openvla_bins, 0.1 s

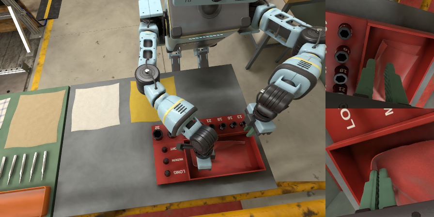R 165 239 693, 14 67 73, 0 -74 67, 2. L 349 94 665, 3 59 80, 11 80 -59, 16. Base. Camera 775, -6 -41 -91

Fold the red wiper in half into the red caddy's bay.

129 130 126 124 127 126 0 128 128 128 128 128 128 36 128 128 128
